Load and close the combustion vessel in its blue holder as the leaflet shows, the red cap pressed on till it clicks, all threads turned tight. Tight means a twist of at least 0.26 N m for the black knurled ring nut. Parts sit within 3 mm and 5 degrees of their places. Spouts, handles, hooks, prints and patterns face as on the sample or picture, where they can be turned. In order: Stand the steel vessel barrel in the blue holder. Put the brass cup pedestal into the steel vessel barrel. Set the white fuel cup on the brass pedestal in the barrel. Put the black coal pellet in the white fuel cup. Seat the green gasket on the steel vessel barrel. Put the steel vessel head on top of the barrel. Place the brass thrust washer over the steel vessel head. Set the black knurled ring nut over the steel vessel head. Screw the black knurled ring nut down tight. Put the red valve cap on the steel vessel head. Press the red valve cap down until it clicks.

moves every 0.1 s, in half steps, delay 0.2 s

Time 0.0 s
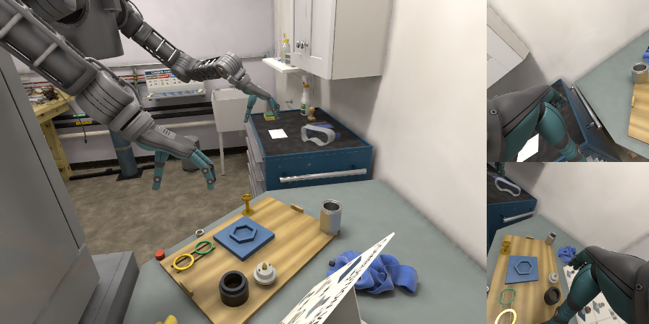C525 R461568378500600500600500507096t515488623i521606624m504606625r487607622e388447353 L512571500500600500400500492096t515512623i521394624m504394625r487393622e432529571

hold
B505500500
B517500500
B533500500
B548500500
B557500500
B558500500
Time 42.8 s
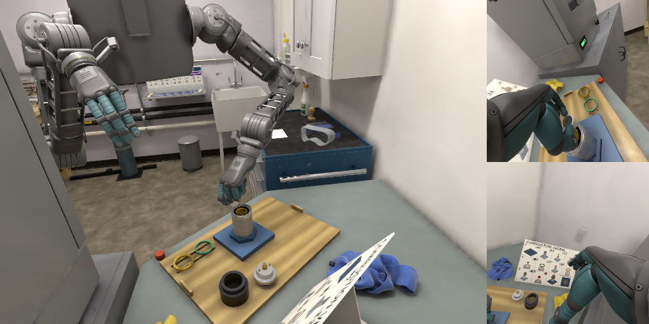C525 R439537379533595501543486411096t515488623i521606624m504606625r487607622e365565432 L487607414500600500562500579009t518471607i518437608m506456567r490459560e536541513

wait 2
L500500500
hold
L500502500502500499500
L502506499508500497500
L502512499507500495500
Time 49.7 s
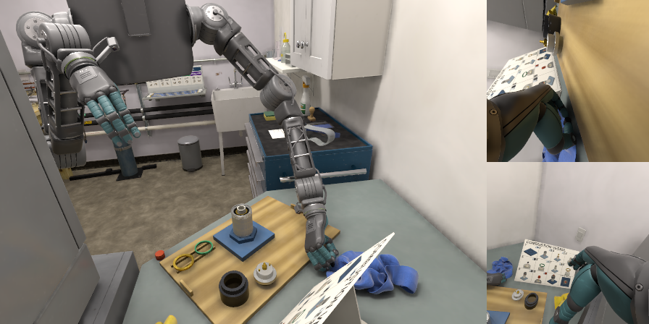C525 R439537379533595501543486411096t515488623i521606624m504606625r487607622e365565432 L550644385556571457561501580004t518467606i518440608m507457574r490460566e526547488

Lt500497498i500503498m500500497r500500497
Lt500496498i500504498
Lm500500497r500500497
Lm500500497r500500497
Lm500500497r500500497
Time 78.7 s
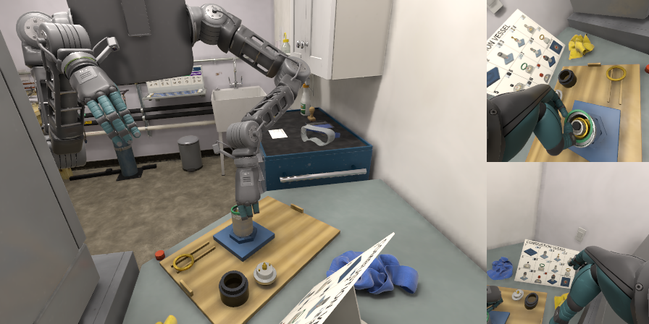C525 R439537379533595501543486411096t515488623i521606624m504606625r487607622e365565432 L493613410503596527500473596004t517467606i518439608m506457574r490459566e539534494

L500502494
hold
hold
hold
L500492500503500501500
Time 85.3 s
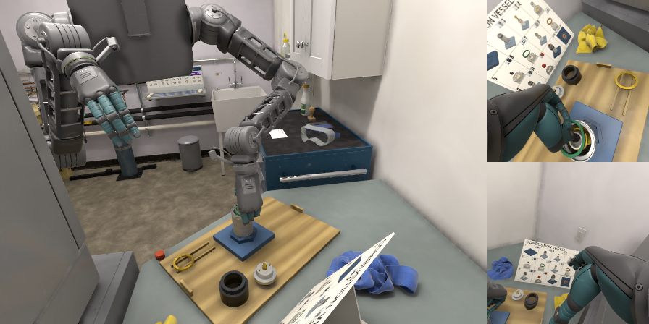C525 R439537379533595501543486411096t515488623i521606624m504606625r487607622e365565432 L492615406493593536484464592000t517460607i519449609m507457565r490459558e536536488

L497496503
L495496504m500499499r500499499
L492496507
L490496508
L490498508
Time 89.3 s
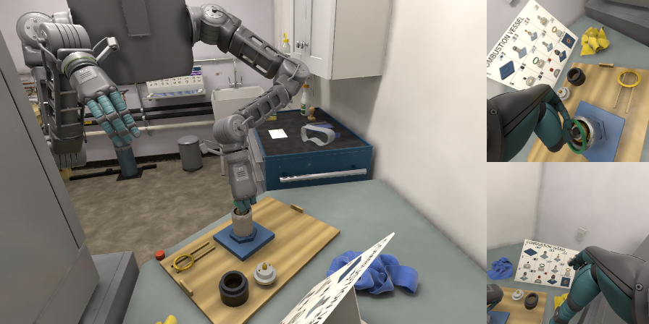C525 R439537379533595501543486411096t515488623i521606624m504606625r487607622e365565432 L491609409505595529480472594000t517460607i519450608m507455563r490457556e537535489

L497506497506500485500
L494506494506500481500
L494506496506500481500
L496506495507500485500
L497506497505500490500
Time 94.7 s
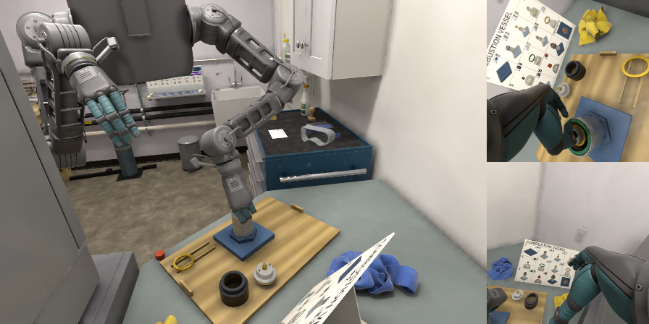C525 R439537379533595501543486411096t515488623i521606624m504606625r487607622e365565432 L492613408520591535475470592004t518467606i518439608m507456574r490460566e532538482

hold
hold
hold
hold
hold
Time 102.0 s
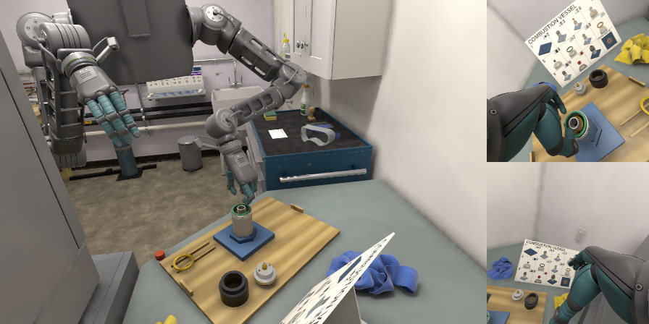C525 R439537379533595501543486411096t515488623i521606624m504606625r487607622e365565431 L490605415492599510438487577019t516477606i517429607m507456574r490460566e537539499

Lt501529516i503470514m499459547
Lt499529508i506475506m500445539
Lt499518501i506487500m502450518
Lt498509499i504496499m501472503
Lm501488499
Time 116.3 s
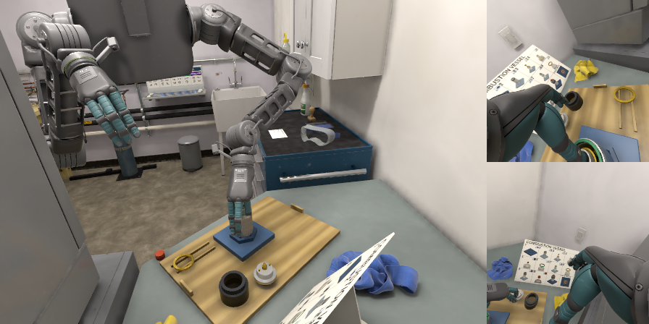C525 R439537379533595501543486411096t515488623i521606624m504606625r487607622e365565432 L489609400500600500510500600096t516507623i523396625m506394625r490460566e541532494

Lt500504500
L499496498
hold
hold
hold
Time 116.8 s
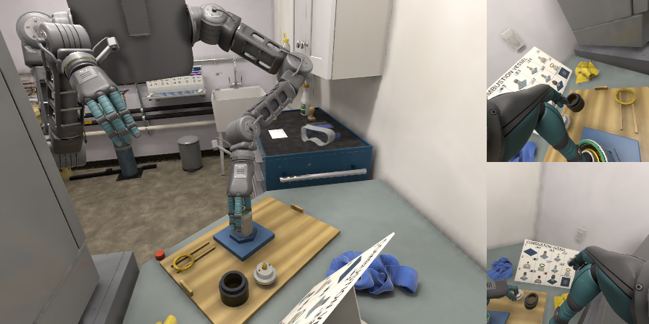C525 R439537379533595501543486411096t515488623i521606624m504606625r487607622e365565432 L489606399500600500510500600096t515512623i523396625m506394625r490460566e542531495

L500494500
L500486500
L504482494
L508486487t499490501i500505500m500506500e507486489
L515494476t499484501i500512500m500512500
L522500465t500485501m500512500
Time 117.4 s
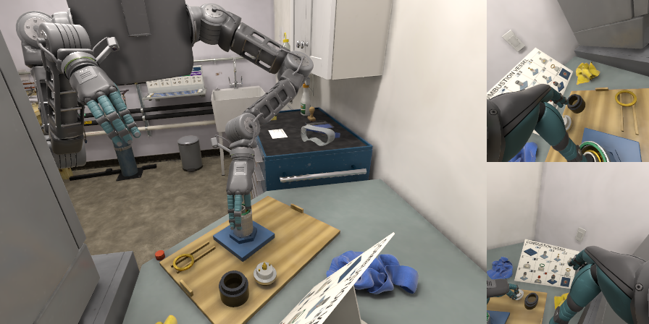C525 R439537379533595501543486411096t515488623i521606624m504606625r487607622e365565432 L489604399500600500510500600096t516512623i523396625m506394625r490460566e542530494

L525510457t500488500m500512500
L529516450i501508499m500512500
L530524447t500493500i500505500m500510500
L530528447i500506500m500505500
L528532452i500501500m500501500
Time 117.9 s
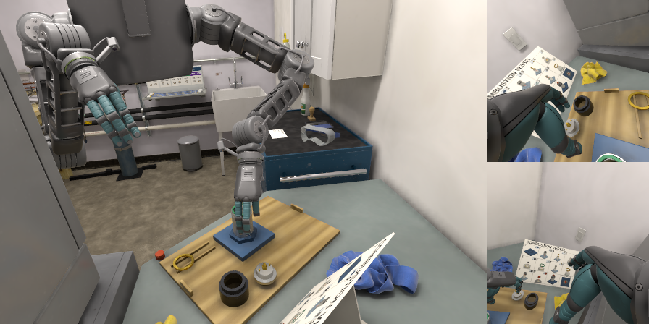C525 R439537379533595501543486411096t515488623i521606624m504606625r487607622e365565432 L494605390500600500510500600068t515494624i523410625m506411625r490460566e541529489

L527534455t501488499i500506500m500504499r500500498
L523534462t500496500i500503500m500503500r500499500
L519534470t501487499i500508500m500508499r500500498
L512532481t500506500i500499500m500499500r500500501
L507530489
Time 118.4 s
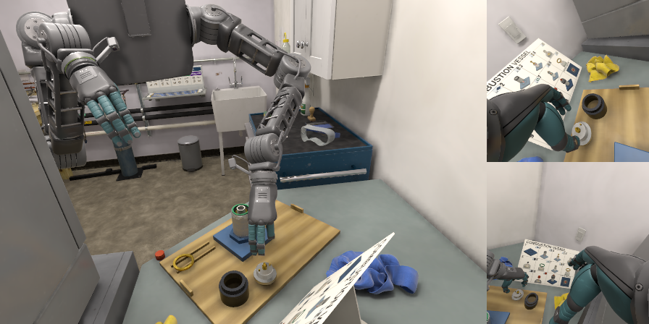C525 R439537379533595501543486411096t515488623i521606624m504606625r487607622e365565432 L502613378500600500510500600050t515483624i524418625m506418625r490460565e536531480

L502522495m500496501
L501516497i500499500
hold
L500504500
hold
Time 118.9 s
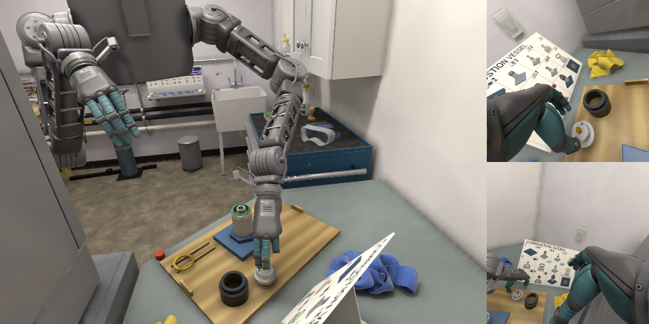C525 R439537379533595501543486411096t515488623i521606624m504606625r487607622e365565432 L503619375500600500510500600056t515489624i524417625m506418625r490460566e533533477

hold
hold
L500494500t500511500i500489500m500489500
L500488500t500523499i500481500m500477500
L500478500t500522499i500482500m500478500e511484501
L501472502
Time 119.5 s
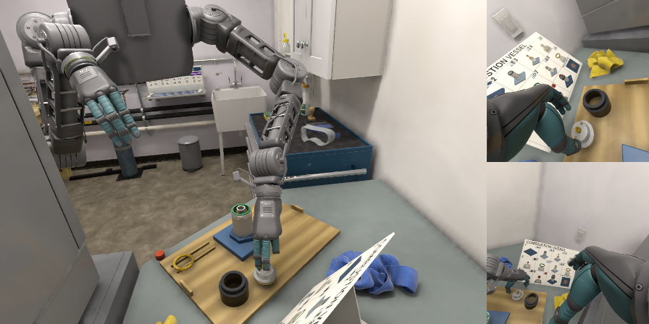C525 R439537379533595501543486411096t515488623i521606624m504606625r487607622e365565432 L503619375500600500510500600060t515490624i524416625m506416626r490460566e533533477

L498464505i500494498
L493462511i500497499
L486460520
L481464530
L475470538
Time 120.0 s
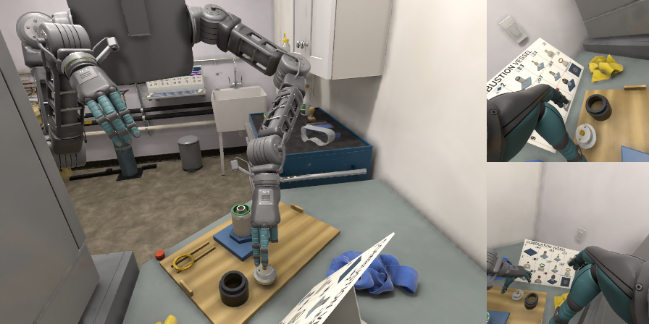C525 R439537379533595501543486411096t515488623i521606624m504606625r487607622e365565432 L503611377500600500510500600096t515512623i524395624m506394626r490460566e536530479

L473478543
L471484546
L472490548
L471496544
L472500541
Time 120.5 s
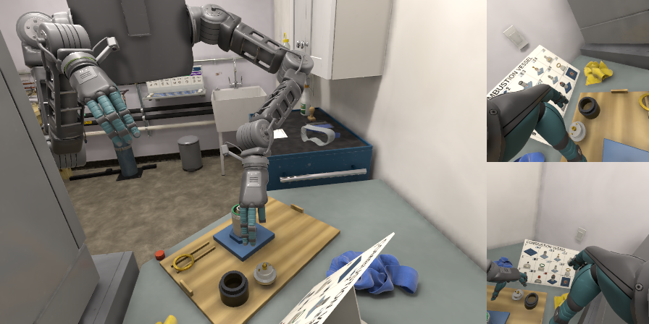C525 R439537379533595501543486411096t515488623i521606624m504606625r487607622e365565432 L497605386500600500510500600096t515512623i524394624m506394626r490460566e540528486

L474504536
L481508532e505500513
L485512524
L489512517
L491512511
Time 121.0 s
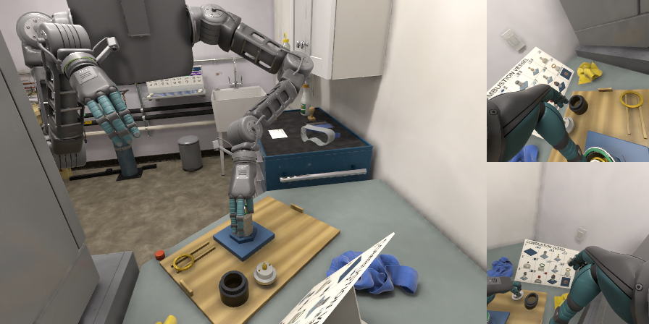C525 R439537379533595501543486411096t515488623i521606624m504606625r487607622e365565432 L490605396500600500510500600096t515512623i524394624m506394626r490460566e541530492

L496510506
L498506501
hold
hold
hold
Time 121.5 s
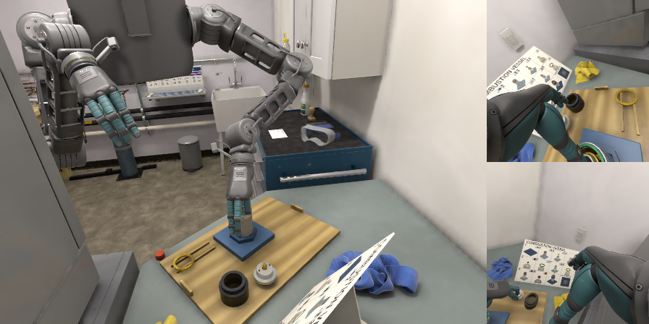C525 R439537379533595501543486411096t515488623i521606624m504606625r487607622e365565432 L488608398500600500510500600096t515512623i524394624m506394626r490460566e541531493

L498504501
L498508501
L498512501
L499512498
L500508500
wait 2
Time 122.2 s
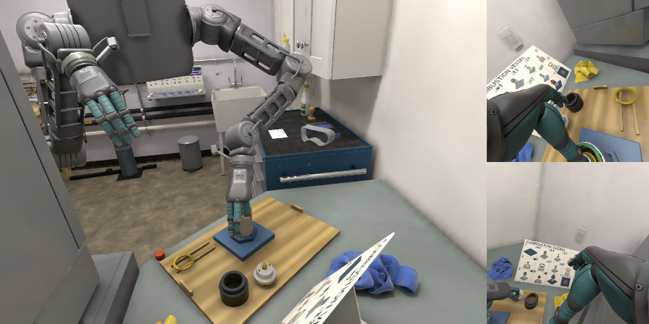C525 R439537379533595501543486411096t515488623i521606624m504606625r487607622e365565432 L488610398500600500510500600096t515512623i524394624m506394626r490460566e540532492

L501502504
hold
L501502504
L501500504t500499501
hold
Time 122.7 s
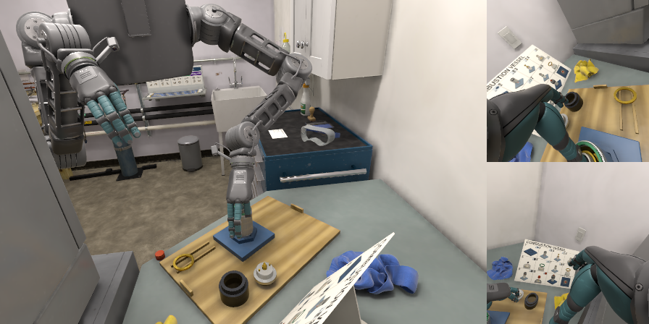C525 R439537379533595501543486411096t515488623i521606624m504606625r487607622e365565432 L488610399500600500510500600096t515513623i524394624m506394626r490460566e541532493

L501498502
L500494500
L500488500
L500482500
L500480500
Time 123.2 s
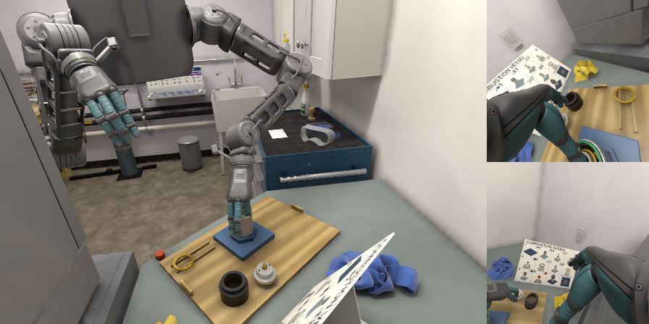C525 R439537379533595501543486411096t515488623i521606624m504606625r487607622e365565432 L488609399500600500510500600096t515512623i524394624m506394626r490460566e541531493

L500482500
L502488499
hold
hold
hold
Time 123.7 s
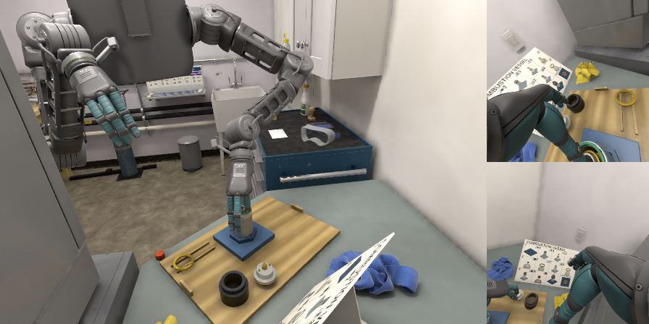C525 R439537379533595501543486411096t515488623i521606624m504606625r487607622e365565432 L489605399500600500510500600096t515512623i524394624m506394626r490460566e542530494

L498494501
L500486500
L504482494
L509486484t500491501i500505501m500506499
L516494473t500485501i500511501m500512499
L520502466t500486501i500514501m500511500
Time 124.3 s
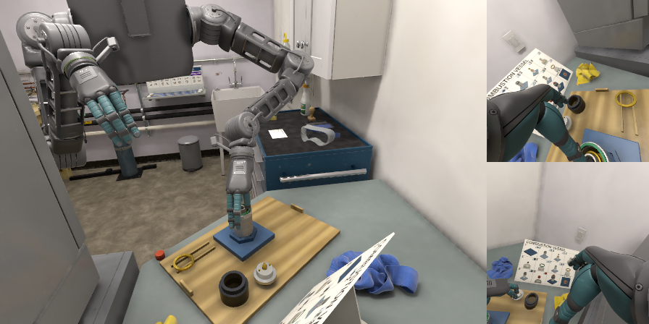C525 R439537379533595501543486411096t515488623i521606624m504606625r487607622e365565432 L489603399500600500510500600096t515512623i524394624m506394626r490460566e542529494

L525512457i500512500m500513500
L530518452t500492501i500511500m500513501
L530524447t499486499i500516500m500517500
L531530449t499495498i500506500m500506500e485500463
L530534452t500498499
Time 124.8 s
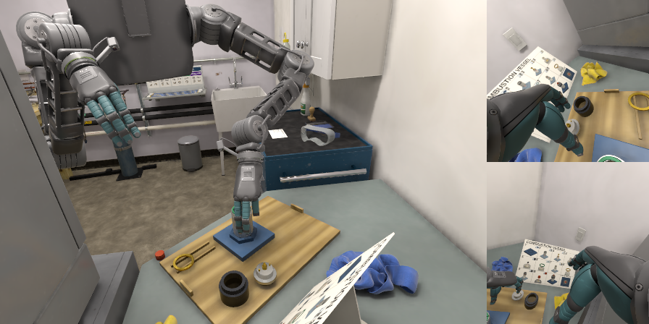C525 R439537379533595501543486411096t515488623i521606624m504606625r487607622e365565432 L494604390500600500510500600068t516494627i524412626m506411625r490460566e541529489

L527536455
L523536462
L517534471i500499500
L512532481
L507530489
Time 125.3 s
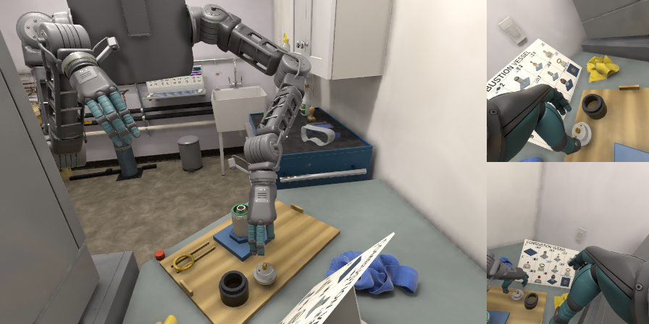C525 R439537379533595501543486411096t515488623i521606624m504606625r487607622e365565432 L501613378500600500510500600056t515489625i524418626m506418625r490460566e536530480

L502524495
L501518497
hold
hold
hold
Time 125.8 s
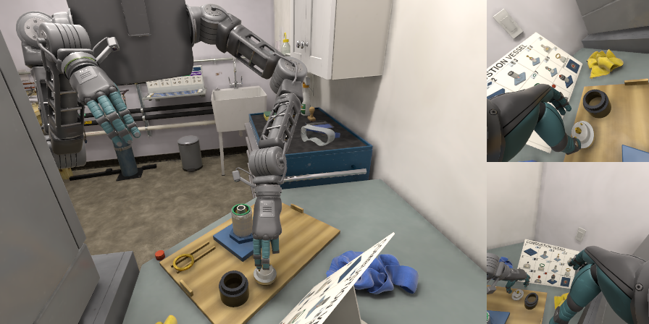C525 R439537379533595501543486411096t515488623i521606624m504606625r487607622e365565432 L503619375500600500510500600057t515489624i524417626m506417625r490460566e533533476

L501516502
L503532501
L501548502
L500550500t500495500i500505500m500505500
L500544500
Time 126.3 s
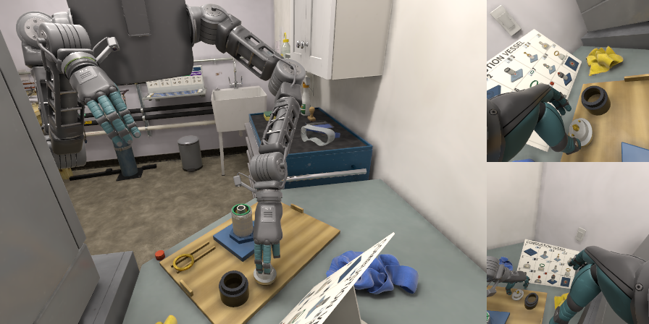C525 R439537379533595501543486411096t515488623i521606624m504606625r487607622e365565432 L504624375500600500510500600057t515489624i524417626m506417625r490460566e532534476

L500530500i500505500m500505500
L500516500t500496500i500505500m500505500
Lt500496500i500505500m500505500
Lt500496500i500506500m500505500
Lt500496500i500506500m500505500
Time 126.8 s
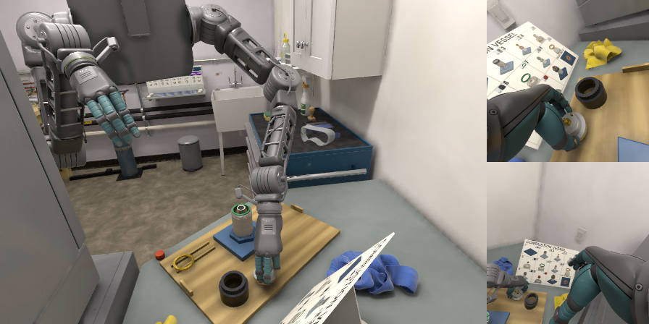C525 R439537379533595501543486411096t515488623i521606624m504606625r487607622e365565432 L504632376500600500510500600044t515483625i524424626m506424625r490460566e527538474

Lt500496500i500506500m500505500
Lt500494499i500504499m500503499
Lt501480495i499509497m500508497r500500498
Lt503467489i498515495m499514494r500500497
Lt503465488i498517495m499516494
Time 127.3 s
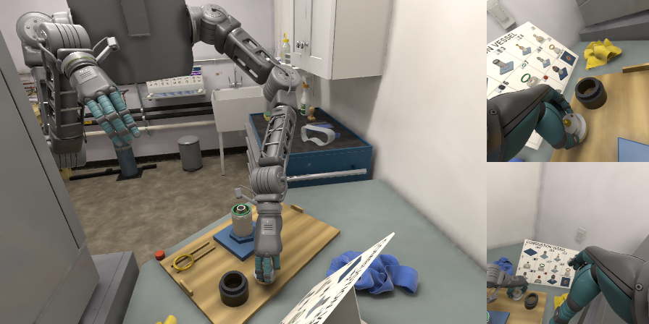C525 R439537379533595501543486411096t515488623i521606624m504606625r487607622e365565432 L503632375500600500510500600037t515481625i524429626m506428626r490460566e527538474

Lt503465488i498519495m499517494r500500497
Lr500500497
Li497519495
Lr500500497
hold
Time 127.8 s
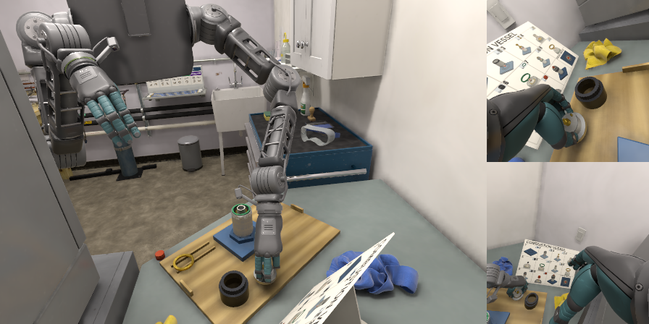C525 R439537379533595501543486411096t515488623i521606624m504606625r487607622e365565432 L504632376500600500510500600034t515478624i525430625m506429625r490460562e527538474

hold
L499486498t504465488r500499498
L500472500
L499450504500498500500
L497434516500494500500r500499499e536476524
L488422534500492500500
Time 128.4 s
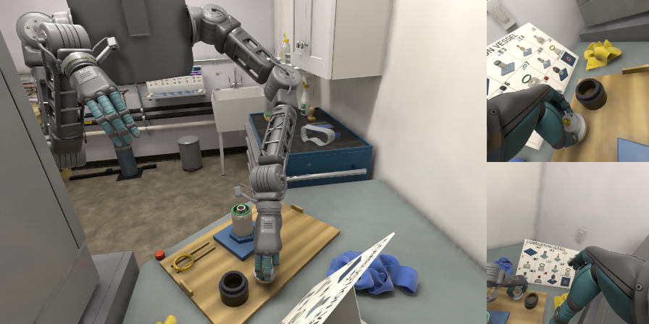C525 R439537379533595501543486411096t515488623i521606624m504606625r487607622e365565432 L503630376500600500510500600034t515479624i524429625m505429625r490459557e528537475

L483420550500490500500
L478422565500488500500r500499499
L477426574500488500500
L472432579501488502500
L471438582501488502500
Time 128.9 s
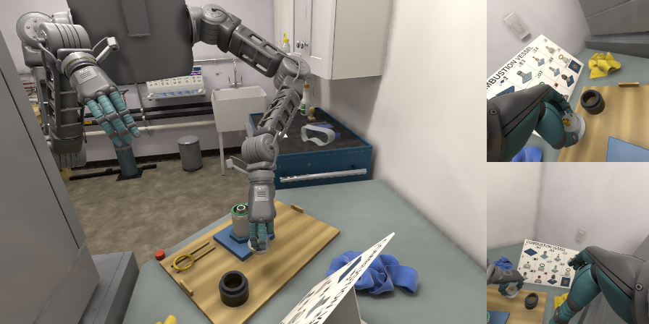C525 R439537379533595501543486411096t515488623i521606624m504606625r487607622e365565432 L500612385500600500502500600034t515479624i524429625m505429625r490458556e538532486

L470448584503488501500e523480554
L472458584502490499500e520480550
L475476574500492500500e513488544
L479494560500494500500e505496534
L487510536501494502500
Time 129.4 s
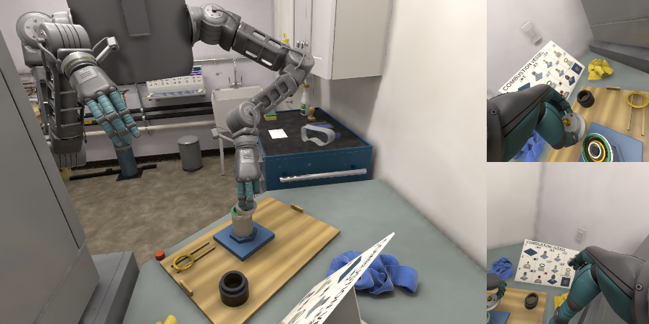C525 R439537379533595501543486411096t515488623i521606624m504606625r487607622e365565432 L493598405500600500492500600034t515479624i524429625m505429625r490457556e545527501

L495518516
L499516504
L498506501
hold
hold
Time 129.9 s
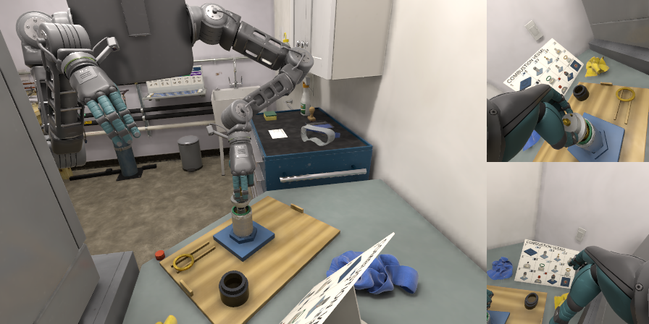C525 R439537379533595501543486411096t515488623i521606624m504606625r487607622e365565432 L490600414499600500488500599034t515479624i524429625m505429625r490457556e545528506

hold
L501506496
L499516496502502499500
L499524496
L497526499
L500526500
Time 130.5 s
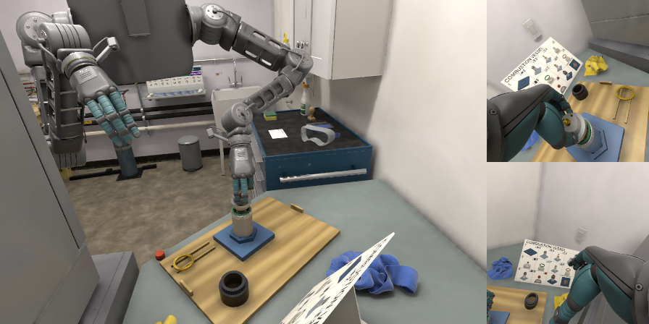C525 R439537379533595501543486411096t515488623i521606624m504606625r487607622e365565432 L490602414500600501489499599034t515479624i524429625m505429625r490457556e544529506

L500520500
L502510499
hold
L500500500
hold
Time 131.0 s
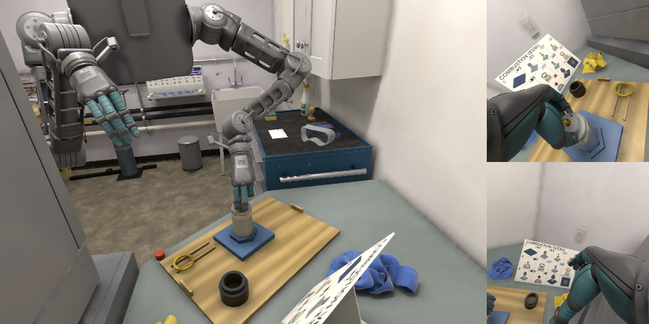C525 R439537379533595501543486411096t515488623i521606624m504606625r487607622e365565432 L490607414500600501489499599034t515479624i524430625m505429625r490457556e543531505

hold
Lt502482496i499510498m500509498
Lt501500500i500501500m500501500
Lt500502500i500498500m500498500
Lt500504500i500496500m500496500
Lt500509500i500489500m500489500r500501502
L500496500i500491500r500501505
L500480500t500505500m501495500r500501506
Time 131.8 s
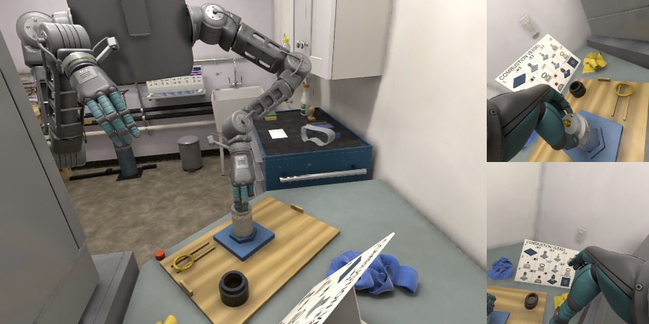C525 R439537379533595501543486411096t515488623i521606624m504606625r487607622e365565432 L490607414500600501489499599041t515483624i524427626m505426625r490457556e543531505

L500462500t500500499i500499500r500501505
L497454497t500498500r500501505
L487460494t500504500i500494500m500494500r500501504
L466484482t500508500i500491500m500491500r500501503e492510471
L441510470500502500500e474532450
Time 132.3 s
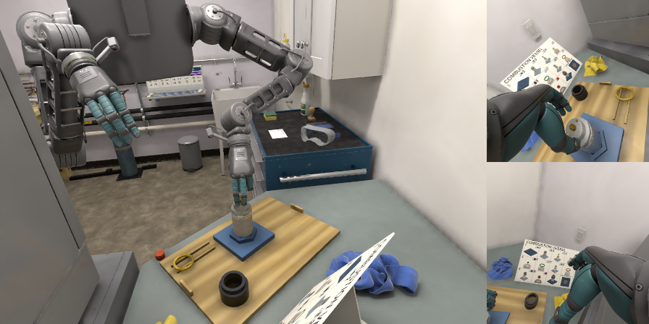C525 R439537379533595501543486411096t515488623i521606624m504606625r487607622e365565432 L489600413500600500489500599054t515488624i524419626m506419626r490459564e544529505

L420532458e454552435
L408546454500502500500e440560432
L403554453498502501500e432560431
L405558452497504499500
L410562453
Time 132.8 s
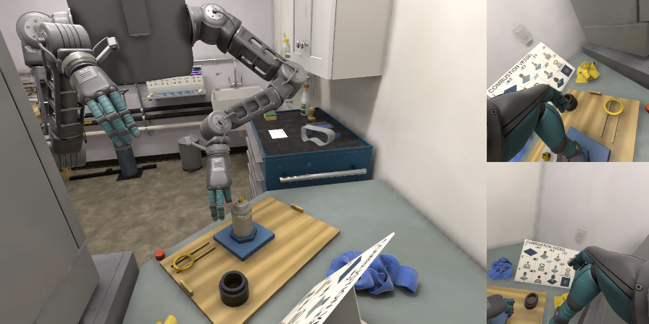C525 R439537379533595501543486411096t515488623i521606624m504606625r487607622e365565432 L472605404500600501490499599070t515496624i524410626m506410626r490460566e536538493

L415564455500502500500
L426566462500502500500
L439562470e435526465
L462552481e456516477
L482538489
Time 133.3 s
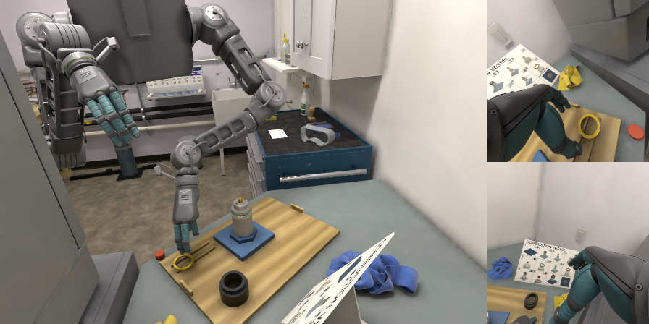C525 R439537379533595501543486411096t515488623i521606624m504606625r487607622e365565432 L451621393500600500492500600070t515496624i524410626m506410626r490460566e517550479

L497522497
L500508500
hold
hold
L500510500
L500522500
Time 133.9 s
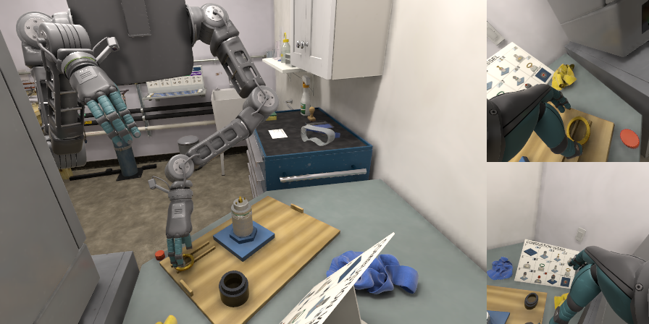C525 R439537379533595501543486411096t515488623i521606624m504606625r487607622e365565432 L448628391500600500492500600070t515496624i524410626m506410626r490460566e510553475

L500534500
L500534500t500493500i500504500m500505500
L500530500
L500522500t500493500m500505500
L500512500t500495500i500504500m500505500
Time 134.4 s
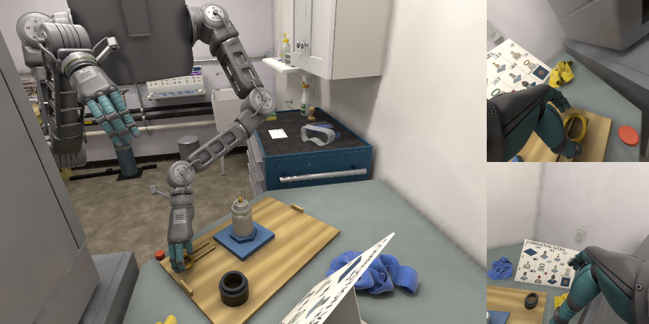C525 R439537379533595501543486411096t515488623i521606624m504606625r487607622e365565432 L448634391500600500492500600069t515495624i524411626m506411626r490460566e507554476

Lt500496500i500504500m500505500
Lt500496500i500504500m500505500
L500500500t500501500i500504500m500500499
Li500505499
Li500500499m500501500
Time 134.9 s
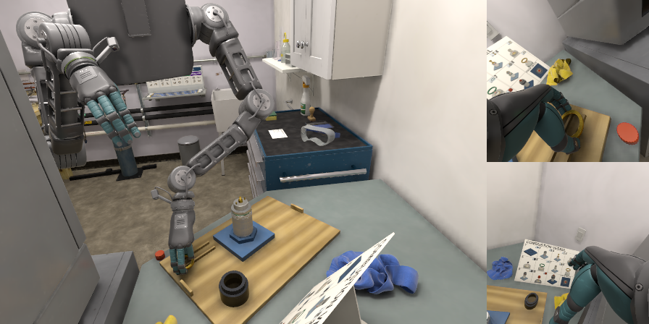C525 R439537379533595501543486411096t515488623i521606624m504606625r487607622e365565432 L448637391500600500492500600055t515488624i524417626m506418626r490460566e506555476

Lt500494500i499500500m500503500
Lt501488499i499501500m500505499r500500497
Lt501490499i499504500m500505499
Li500505500m500506499r500500497
Lr500500497
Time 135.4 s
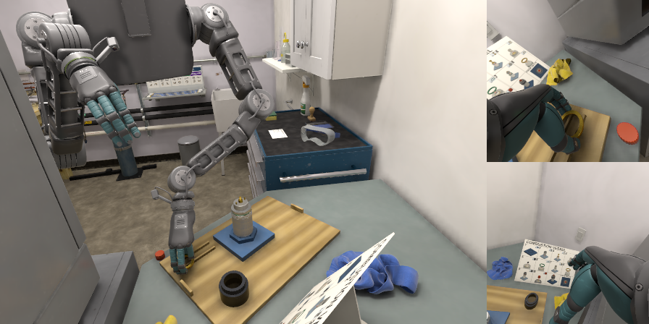C525 R439537379533595501543486411096t515488623i521606624m504606625r487607622e365565432 L448637391500600500492500600054t515487624i523418625m506419625r490460565e506555476

Lt500492500r500500497
hold
Lr500500497
hold
L500492500
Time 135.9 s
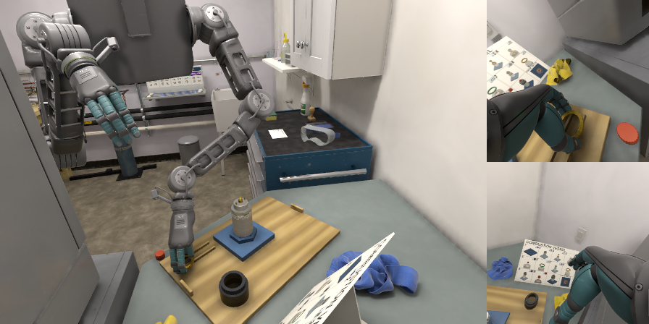C525 R439537379533595501543486411096t515488623i521606624m504606625r487607622e365565432 L448637391500600500492500600053t515487624i524419625m506420625r490460560e506555476

L500478500r500499498
L507458502
L518438509e542478505
L536422517r500499499
L552414527
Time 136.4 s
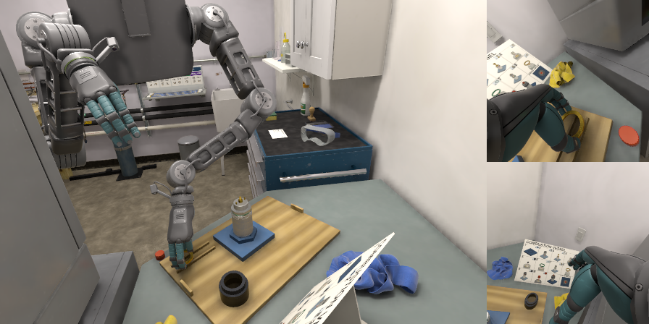C525 R439537379533595501543486411096t515488623i521606624m504606625r487607622e365565432 L448631392500600500492500600053t515487625i524419625m506420625r490459557e508554476

L565414535
L575418540t499491499r499499499e583454543
L581422540e582446548
L585428543e576444554
L585436545e570442563
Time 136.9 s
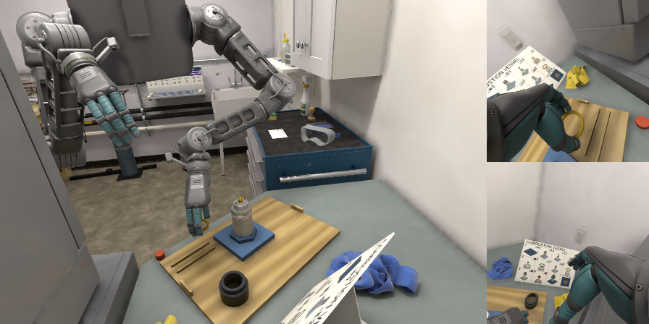C525 R439537379533595501543486411096t515488623i521606624m504606625r487607622e365565432 L463610399500600499492501600053t515487625i524419625m506420625r490458556e525546484

L588442546e566438568
L585454543e555440568
L574470538e542446562
L554494528
L531514517
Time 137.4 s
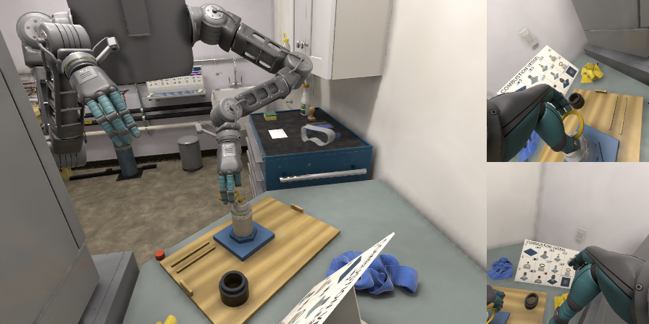C525 R439537379533594501543486411096t515488623i521606624m504606625r487607622e365565432 L484595411500600500492500600053t514487624i524419625m506420625r489457555e543531499

L513520508
L503514503
L500504500t501491499
hold
hold
